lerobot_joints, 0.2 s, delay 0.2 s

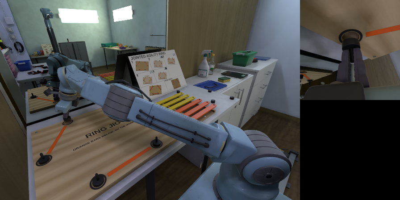R joints -43 68 -64 42 45 95 98, 714 359 60, 17 30 -94, -85 52 1, 6. Torso joints 412. Base. Camera 25 400 399, 70 -56 -44, -63 -77 -3
{"j1.pos": -43.0, "j2.pos": 67.6, "j3.pos": -64.5, "j4.pos": 41.7, "j5.pos": 44.5, "j6.pos": 94.8, "j7.pos": 97.5, "grip.pos": 9, "t1.pos": 411.6, "forward.pos": 0.0, "left.pos": 0.0, "turn_left.pos": 0.0}

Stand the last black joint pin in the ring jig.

{"j1.pos": -43.8, "j2.pos": 69.4, "j3.pos": -66.4, "j4.pos": 43.0, "j5.pos": 47.8, "j6.pos": 93.9, "j7.pos": 96.5, "grip.pos": 0, "t1.pos": 412.4, "forward.pos": 0.0, "left.pos": -0.1, "turn_left.pos": 0.0}
